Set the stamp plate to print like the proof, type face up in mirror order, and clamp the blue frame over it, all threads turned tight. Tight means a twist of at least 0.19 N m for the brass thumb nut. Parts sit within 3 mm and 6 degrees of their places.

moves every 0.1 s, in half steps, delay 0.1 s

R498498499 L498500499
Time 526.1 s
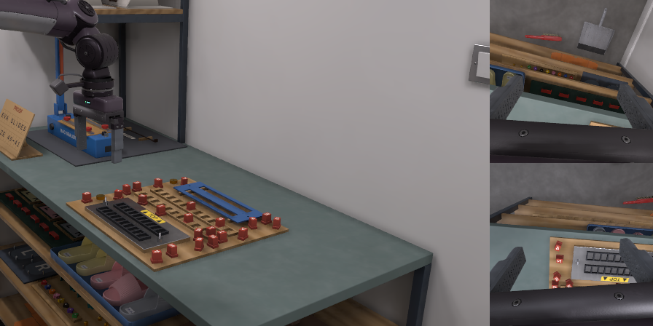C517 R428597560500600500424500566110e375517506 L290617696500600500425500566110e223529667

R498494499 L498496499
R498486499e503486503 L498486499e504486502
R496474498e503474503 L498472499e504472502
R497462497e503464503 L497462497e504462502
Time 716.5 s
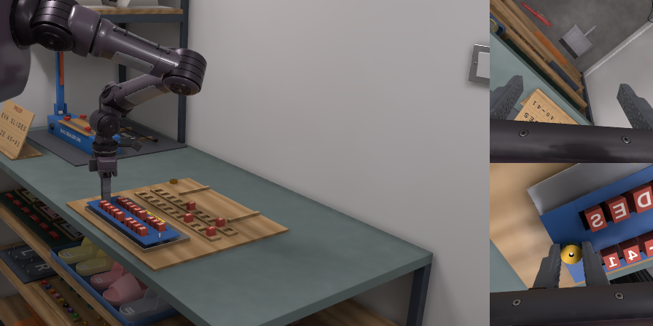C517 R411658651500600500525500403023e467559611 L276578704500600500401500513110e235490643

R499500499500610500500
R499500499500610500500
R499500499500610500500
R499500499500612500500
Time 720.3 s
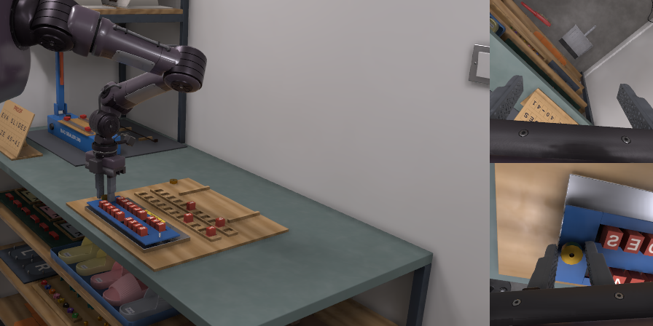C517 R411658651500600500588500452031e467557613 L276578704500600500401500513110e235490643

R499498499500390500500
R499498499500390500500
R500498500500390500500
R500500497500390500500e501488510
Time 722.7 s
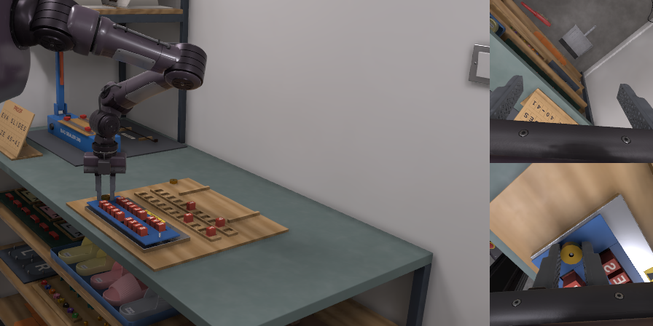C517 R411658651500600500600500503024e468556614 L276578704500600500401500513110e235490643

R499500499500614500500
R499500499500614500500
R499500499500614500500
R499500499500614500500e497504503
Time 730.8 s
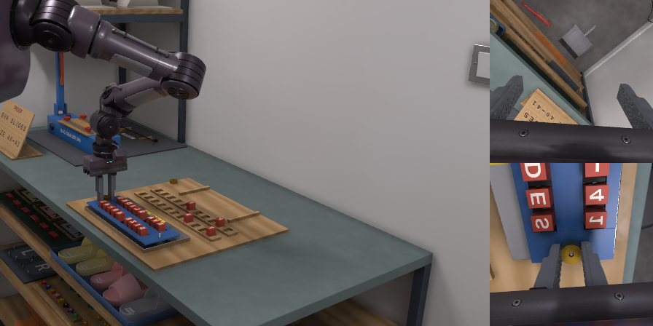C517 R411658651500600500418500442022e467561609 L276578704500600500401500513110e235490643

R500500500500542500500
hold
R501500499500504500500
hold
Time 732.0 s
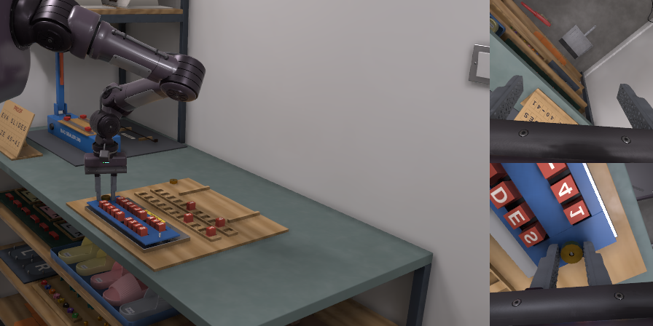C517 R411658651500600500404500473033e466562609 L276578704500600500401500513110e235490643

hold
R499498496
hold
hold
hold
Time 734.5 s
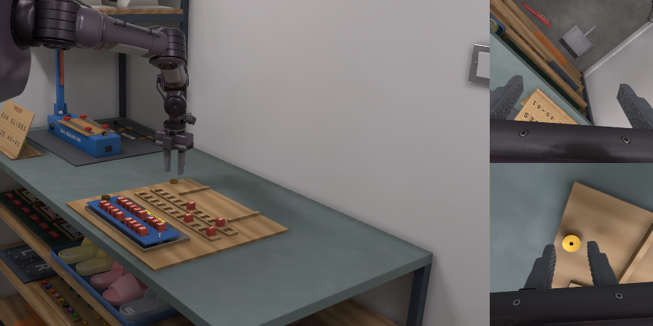C517 R453656709501600500590499457036e453550643 L276578704500600500401500513110e235490642

hold
hold
R497510497
R497524497500500503500
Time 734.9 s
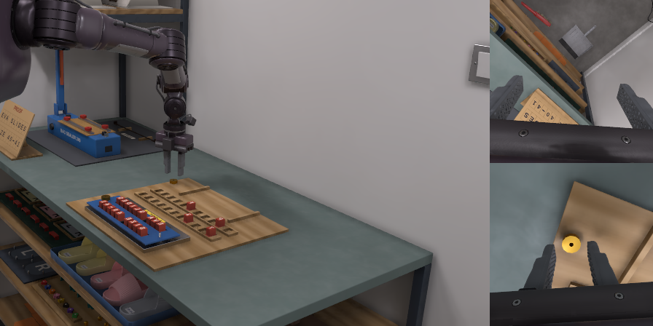C517 R452657709501600501590499456036e452550643 L276578704500600500401500513110e235490642

R499526496
R499522496
R500516497
R499508499
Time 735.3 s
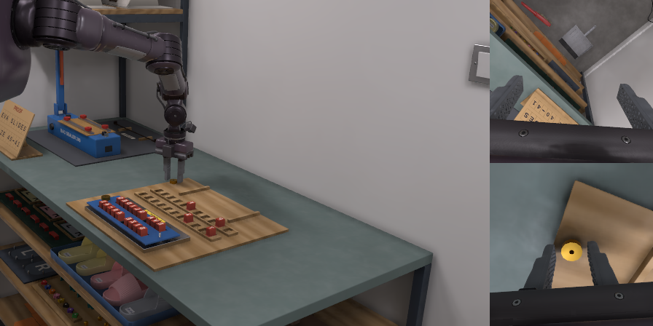C517 R452663709500600500590500456036e450553645 L276578704500600500401500513110e235490642

R497502497
R499500496
hold
hold
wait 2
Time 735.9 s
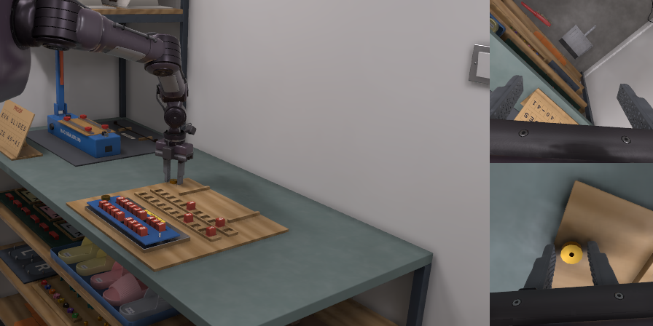C517 R452664709500600500590500456036e449554645 L276578704500600500401500513110e235490642

hold
R497498497
hold
hold
hold
R499498496500500500464
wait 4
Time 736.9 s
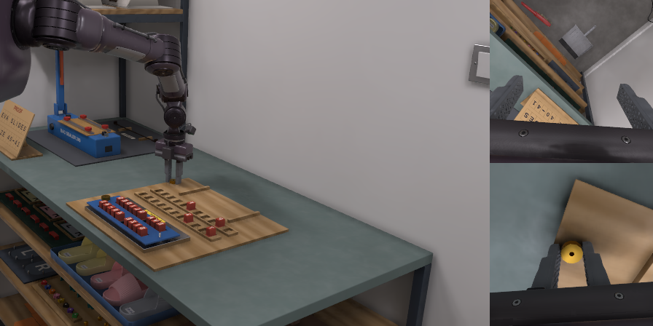C517 R452664709500600500590500456023e450554645 L276578704500600500401500513110e235490642

hold
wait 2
R499470499
R499444496500498500500
R501436480500492500500
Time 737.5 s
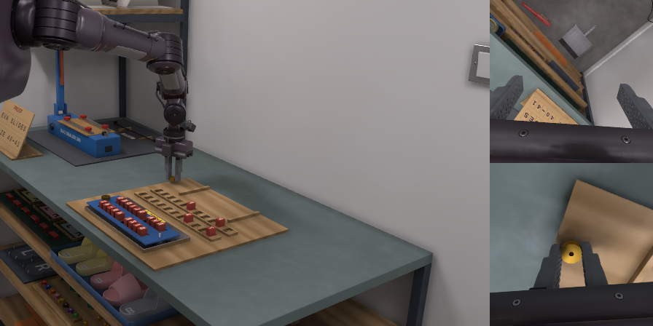C517 R452659709500600501590500456022e451553644 L276578704500600500401500513110e235490642

R501446462500484500500
R503462434500472500500
R503482407500462500500
R504494387500458500500e549474422
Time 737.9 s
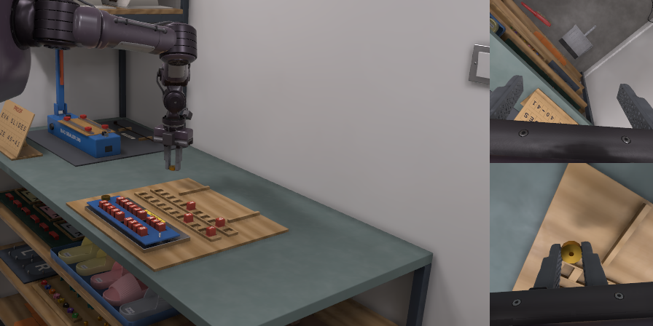C517 R452650698500600501596500472022e460545635 L276578704500600500401500513110e235490642

R505498378499458501500
R502498375499458501500
R502500375500458500500
R504498374500458500500
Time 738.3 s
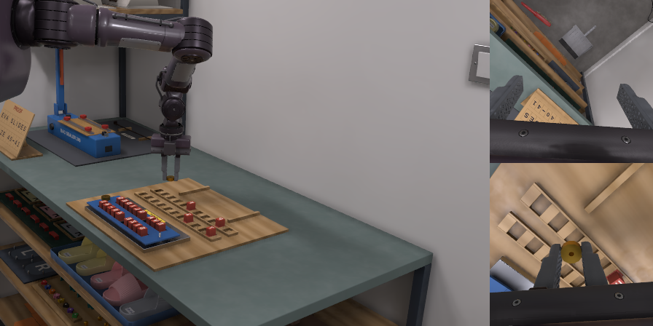C517 R453649672500600501600500505022e471540614 L276578704500600500401500513110e235490643

R502498375500458500500
R502498375500456500500
R504500374499456501500
R503500377500458500500
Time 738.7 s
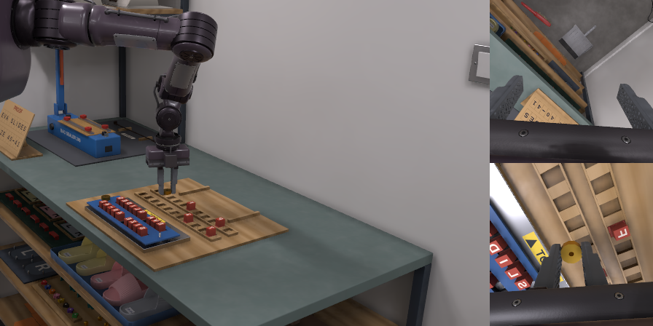C517 R454649644500600501593500537022e474536589 L276578704500600500401500513110e235490643

R503500377500458500500e478472397
R502498375500456500500e468468400
R502498378500456500500e462462411
R504498384500458500500e459458427
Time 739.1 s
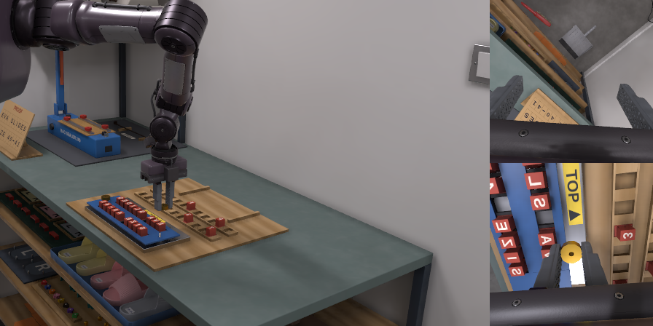C517 R455649620500600501578500562022e468528566 L276578704500600500401500513110e235490643

R504500398500460500500
R500506428500468500500e484464485
R501512456500478500500e501476510
R501518480499488499500e513492523
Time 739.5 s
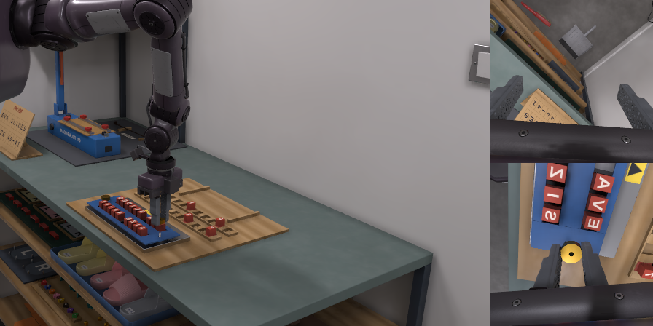C517 R456650597500600501556500583022e461519554 L276578703500600500401500513110e236490643

R500520494e517504528
R499512499
hold
hold
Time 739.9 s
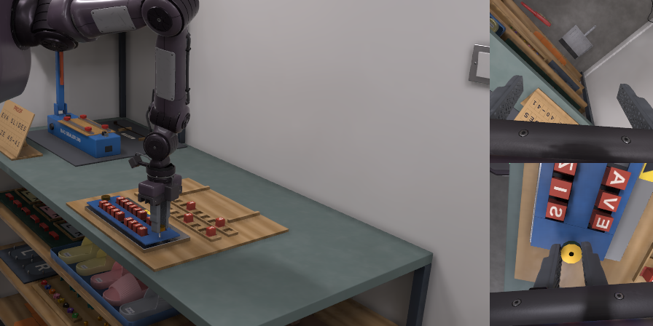C517 R456654596500600500553500585022e464518559 L276578704500600500401500513110e236490643

hold
hold
hold
R500500500
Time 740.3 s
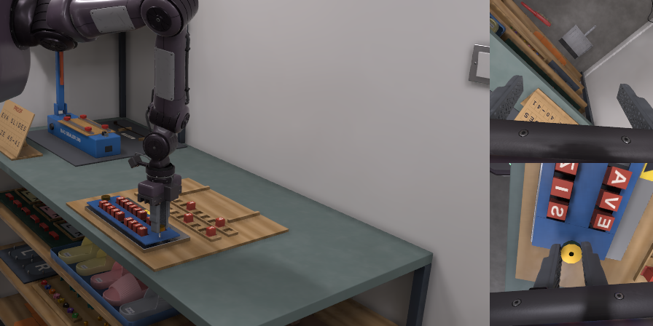C517 R456653596500600500553500585022e464518559 L276578704500600500401500513110e235490643

R499502501
hold
R499498499
hold
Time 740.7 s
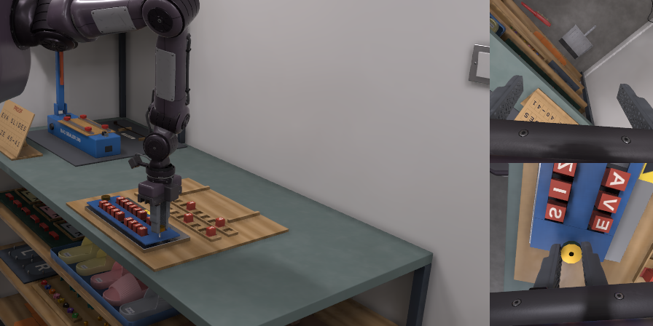C517 R456654596500600500553500585022e464519559 L276578704500600500401500513110e236490643

hold
R500502497501500501500
R500506497e506500513
R497508497e510500520
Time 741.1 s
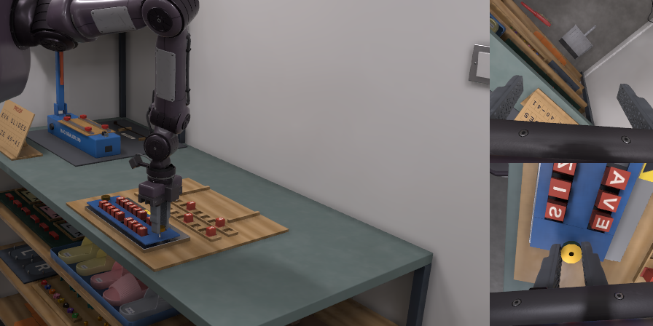C517 R456654596500600501553500585022e464518559 L276578704500600500401500513110e236490643

R497508497e510502520
R499508499e509504519
R499508499e509504519
R499506499e506504513
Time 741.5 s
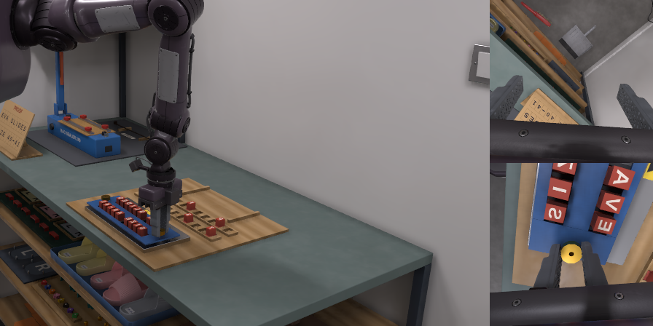C517 R456656596499600501553500585022e466518563 L276578704500600500401500513110e236490643

R499502499e505500512
hold
hold
R499502499500530500500
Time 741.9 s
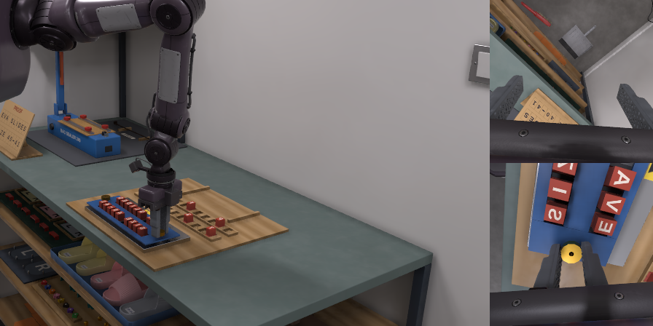C517 R456657596499600500553500585022e467518566 L276578704500600500401500513110e235490643

R499502499500562500500
R499502499500584500500e497508487
R499502499500600500500
R499502499500608500500
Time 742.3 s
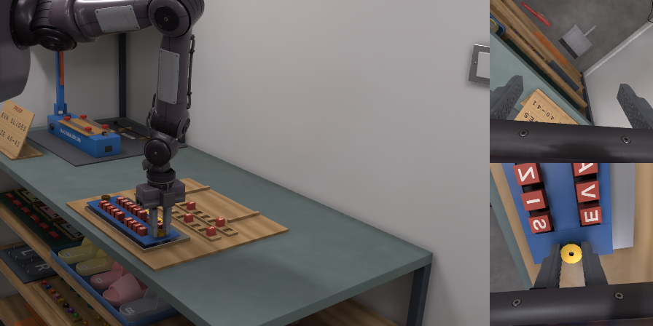C517 R456657596499600500587500549022e466519564 L276578704500600500401500513110e235490643

R499502499500610500500e495510486
R499502499500608500500
R497502497500608500500e494514484
R497502497500608500500
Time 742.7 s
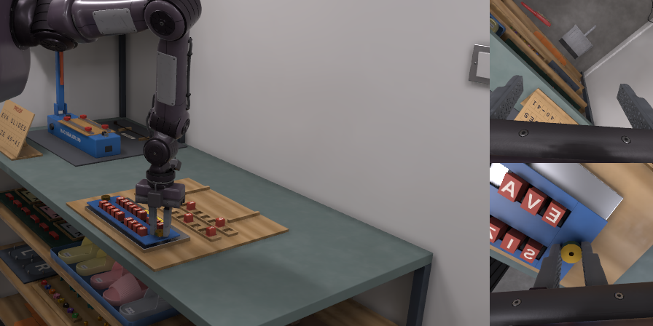C517 R456657596500600501598500479022e465520561 L276578704500600500401500513110e236490643

R497502497500608500500
R496502498500610500500
R496502498500610500500e501506501
R497502500500608500500e505502509
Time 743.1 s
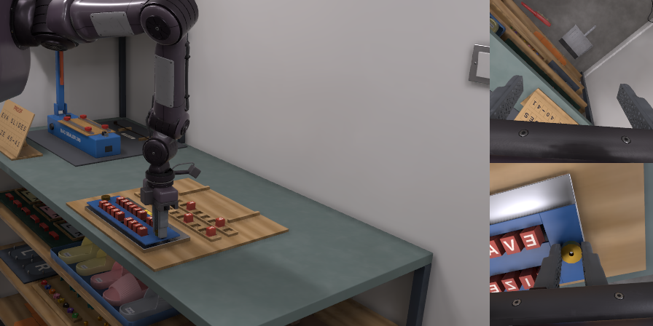C517 R456657596501600500541500409022e464522558 L276578704500600500401500513110e236490643

R497502500500608500500
R497502500500610500500e503504503
R497502500500608500500
R497502500500608500500e503504503
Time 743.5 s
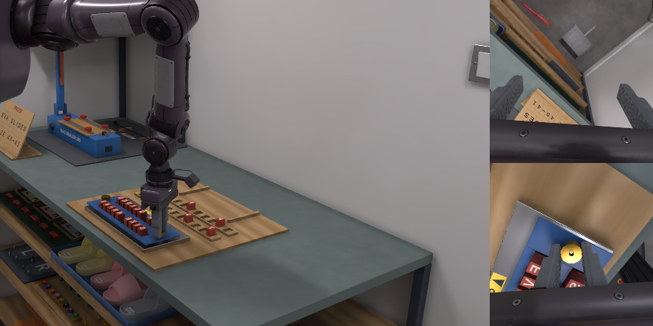C517 R456657596501600500461500408022e464522558 L276578704500600500401500513110e236490643

R497502500501610501500e504502507
R497502500501608501500
R497502500500608500500e501506501
R497502500500610500500
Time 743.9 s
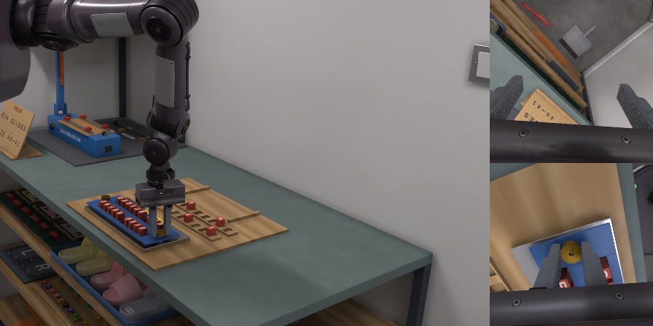C517 R456657596500600499406500466022e464523558 L276578704500600500401500513110e236490643

R497502500501610501500e501500501
R499502501501608501500
R500500500500608500500
R500500500500608500500e501500501
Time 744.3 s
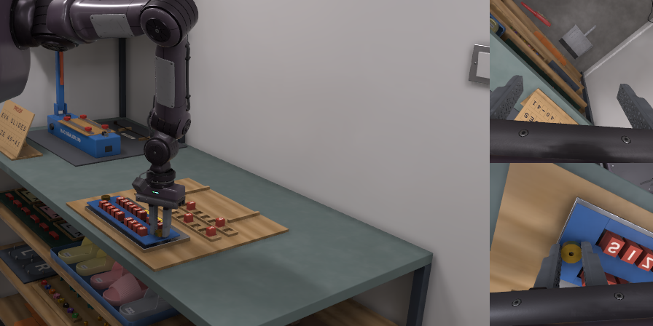C517 R456657596500600499411500546022e464523557 L276578704500600500401500513110e236490643

R499500499500608500500
R499500499500608500500
R499500499500606500500e489516478
R499500499500592500500
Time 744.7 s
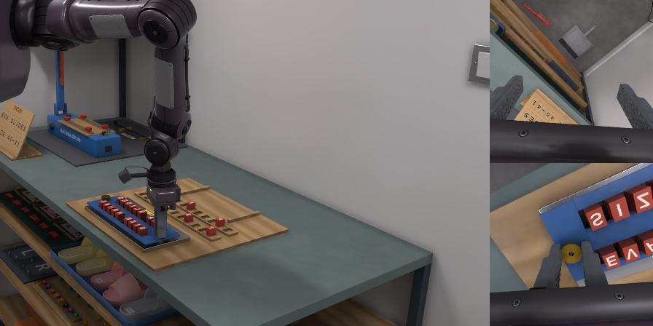C517 R456657596499600500474500597022e463524556 L276578704500600500401500513110e236490643

R499500499500572500500
R499500499500540500500
hold
R499500499500502500500
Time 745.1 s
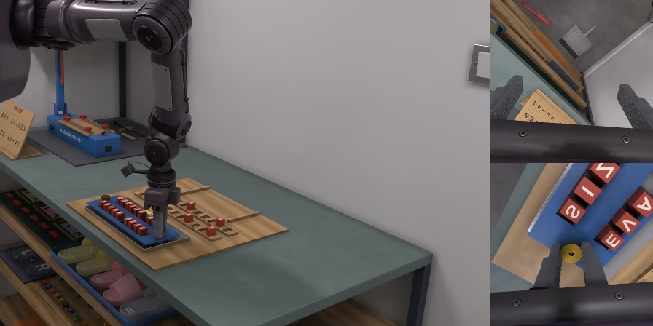C517 R456657596499600500518500598022e461526552 L276578704500600500401500513110e236490643

hold
R499500499500500500510
R499500499500500500509
hold
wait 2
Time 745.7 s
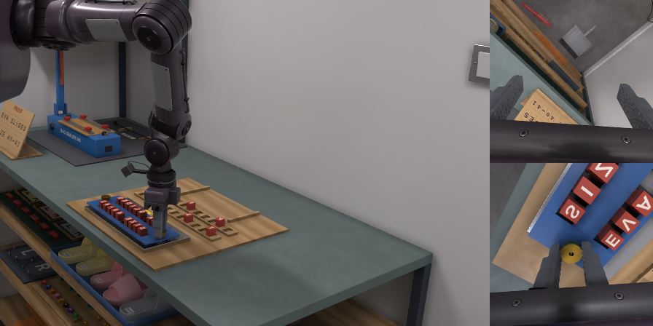C517 R456657596499600500518500598030e461526552 L276578704500600500401500513110e236490643

hold
R499500499500496500500
R499500499501470499500
R497498500501442499500e505494509
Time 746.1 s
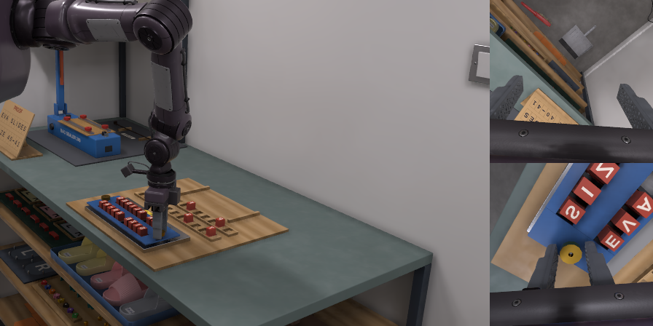C517 R456657596499600500517500599031e461526553 L276578704500600500401500513110e236490643

R497498500500418500500
R499498499500400500500
R499500499500394500500e513488523
R497500500500394500500
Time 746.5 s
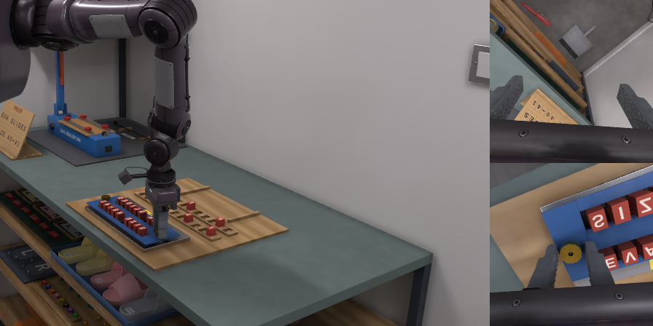C517 R456657596499600500450500586031e463523556 L276578704500600500401500513110e236490643

R499498499500396500500
R497498497500394500500e507492517
R499500496500394500500
R500500497501394499500
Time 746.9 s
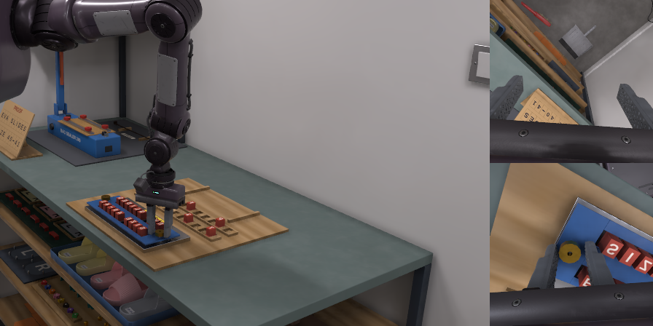C517 R456657596499600499403499523031e465521561 L276578704500600500401500513110e235490643

R499498499501394499500e506494516
R499498499500394500500
R500498500500394500500
R500500497500394500500e505498514
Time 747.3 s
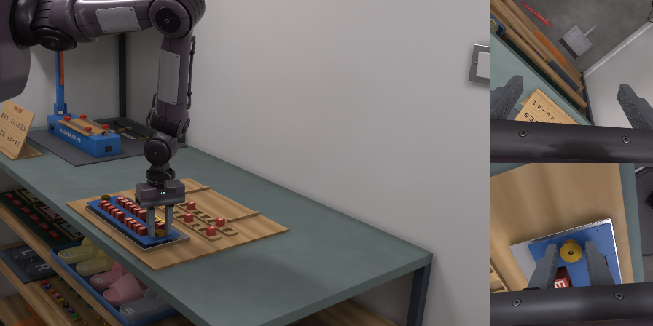C517 R456657596500600499417499445031e467519565 L276578704500600500401500513110e235490643

R499500499501394499500
R499498499501394499500
R497498497500392500500e502500509
R499500499500394500500
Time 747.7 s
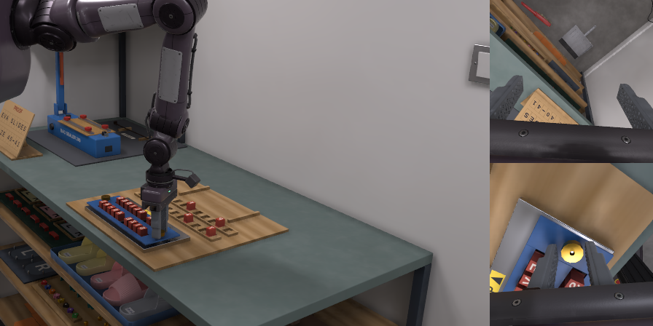C517 R456657596500600500484500401031e468518568 L276578704500600500401500513110e236490643

R500500497501394499500
R500498497501394499500
R499498499500394500500
R497498500500394500500e502500509
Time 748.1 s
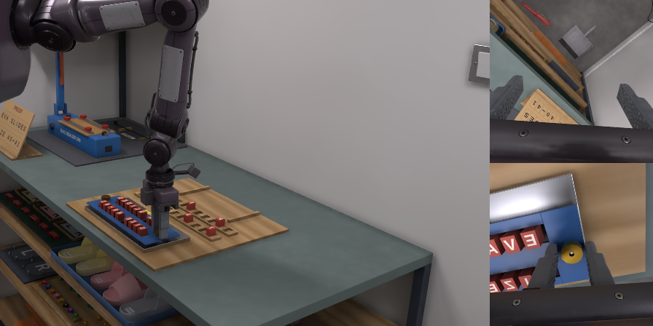C517 R456657596501600500561500421031e468517570 L276578704500600500401500513110e235490643

R497500500500394500500
R499500499500396500500
R500498497500410500500
R499498499501430499469
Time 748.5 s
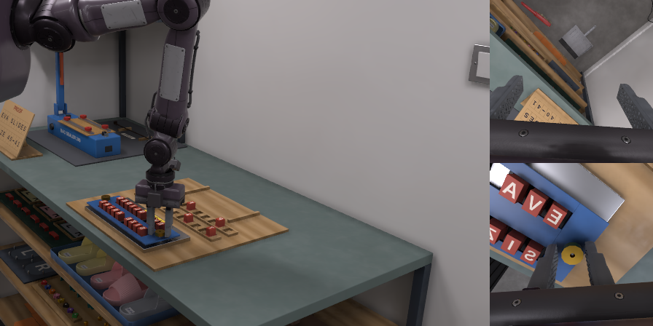C517 R456657596500600500599500488031e469517573 L276578704500600500401500513110e235490643

R499498499501460499500
R497500497500486500500e500500497
hold
hold
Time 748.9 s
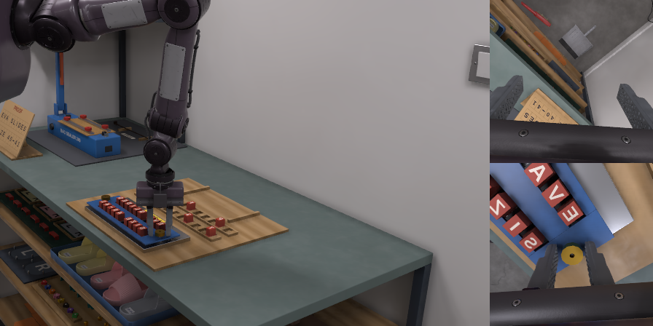C517 R456657596500600501599500514031e469516573 L276578704500600500401500513110e235490643

R497498497
R497498497500506500500
R497498497500530500500
R497498497500558500500
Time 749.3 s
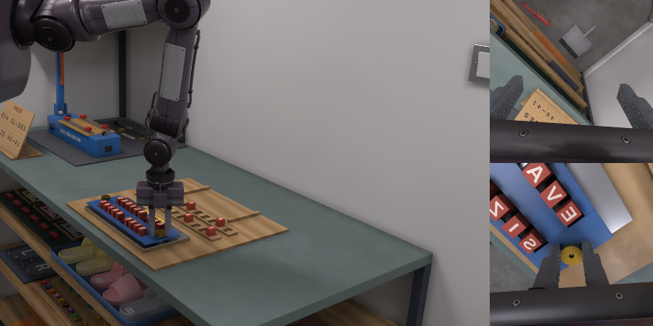C517 R456657596500600501600500508024e469516573 L276578704500600500401500513110e235490643

R497498497500582500500
R497498497500598500500e498504489
R497498497500604500500
R496498498500606500500
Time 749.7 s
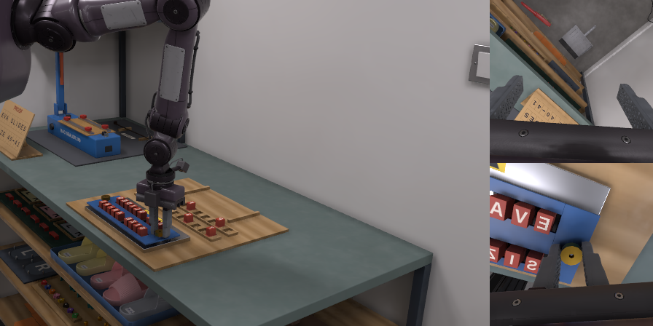C517 R456657596501600500584499446024e469517572 L276578704500600500401500513110e235490643

R495498497500608500500e497508487
R495498497501606501500
R493498498501606501500
R494498500500606500500
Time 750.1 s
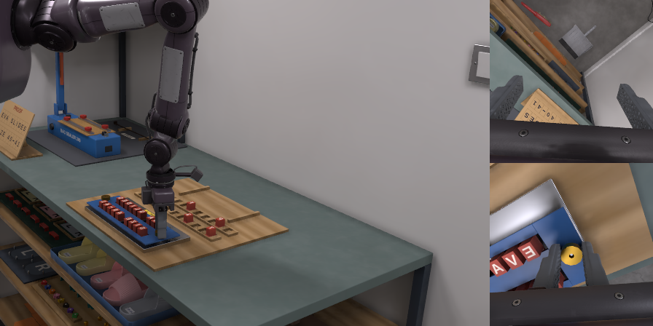C517 R457657596501600500519500402024e468518569 L276578704500600500401500513110e235490643

R494498500500606500500e498506489
R493498501501606501500
R493498501501606501500e495510486
R494498502501606501500
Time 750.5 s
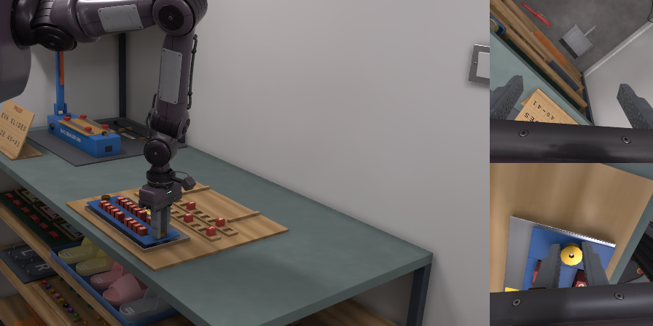C517 R456657596501600499450500414024e467519567 L276578704500600500401500513110e235490643

R494498502501606501500
R496498504501606501500e495510486
R496498504500606500500
R496500504501606499500
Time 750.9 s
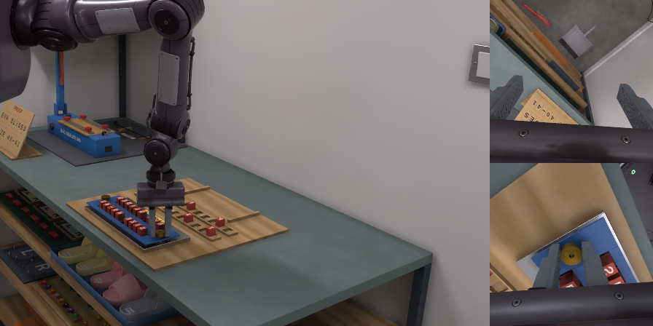C517 R456657595500600499401500488024e466520563 L276578704500600500401500513110e236490643

R497500505503606500500e494510484
R498500504503606500500
R498500504503606500500e490510477
R498500504501606499500
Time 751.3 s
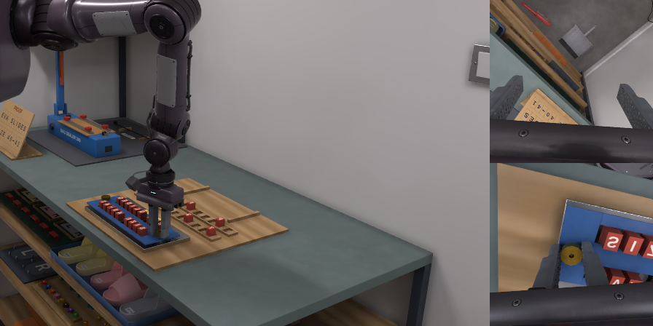C517 R456657596499600499423500563024e465522560 L276578704500600500401500513110e236490643

R500500503501606499500
R500500503501602499500e487514474
R500500503501590499500
R501500501501572499500
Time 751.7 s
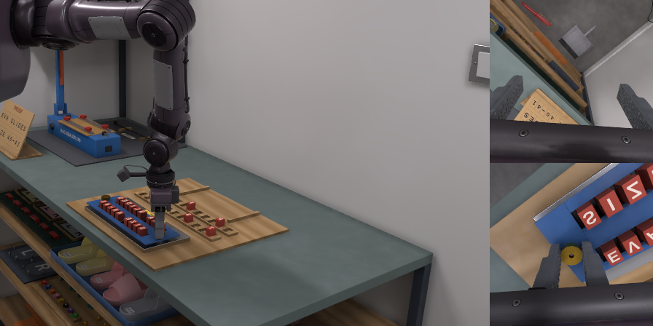C517 R455657596499600499490500600024e462525555 L276578704500600500401500513110e236490643

R501500501501540499500
hold
hold
R500500500500500500510
